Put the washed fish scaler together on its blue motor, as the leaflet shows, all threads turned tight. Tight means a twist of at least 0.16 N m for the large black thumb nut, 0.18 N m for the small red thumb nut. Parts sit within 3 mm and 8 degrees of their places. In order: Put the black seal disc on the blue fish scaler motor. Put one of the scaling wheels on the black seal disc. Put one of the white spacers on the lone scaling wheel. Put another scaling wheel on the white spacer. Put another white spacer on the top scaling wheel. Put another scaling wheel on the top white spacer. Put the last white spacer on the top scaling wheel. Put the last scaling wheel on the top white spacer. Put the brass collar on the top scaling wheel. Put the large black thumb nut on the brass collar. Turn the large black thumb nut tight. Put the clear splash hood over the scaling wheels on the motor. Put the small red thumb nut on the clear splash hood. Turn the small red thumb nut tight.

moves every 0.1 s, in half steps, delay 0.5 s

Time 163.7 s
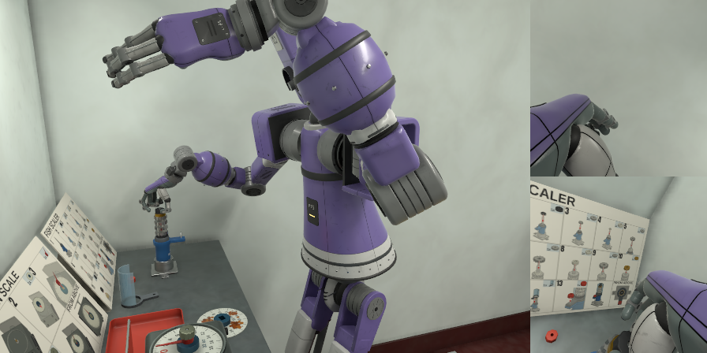C514 R405612565495599487406500534023t517521607i517573608m506543574r490541566e487594605 L458496395431540560564497576096t515512623i521394624m504394625r487393622e549540388

R500500504i499499499
R504502520i499499499
R508506535
R515506547
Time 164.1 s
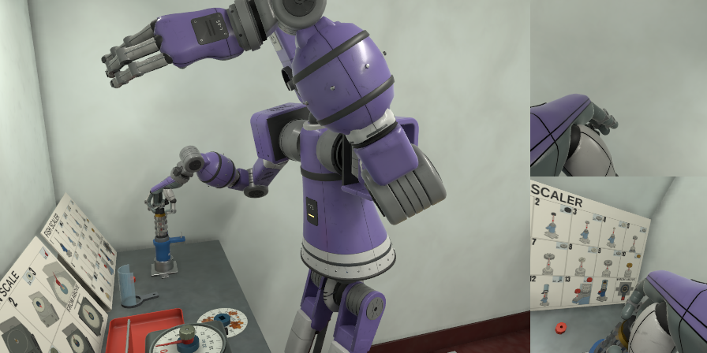C514 R410611563495599487406500534022t517522606i517574608m506543574r490541566e489595605 L458496395431540560564497576096t515512623i521394624m504394625r487393622e549540388

R521506548i499494499
R493504541e510492511
R459500525i500494499
R455500496i500499500
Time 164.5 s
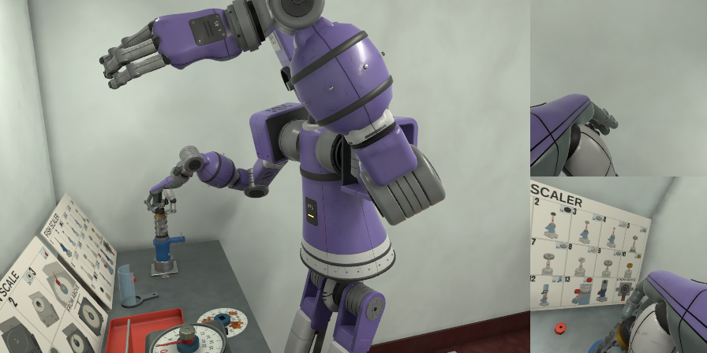C514 R410611566495599487406499534024t517521606i517577608m506543574r490541566e491595606 L458496394431540560564497576096t515512623i521394624m504394625r487393622e549540388

R475500470i500501500
R482500458i500502500
R481502453t507502500
R506500452t515501500
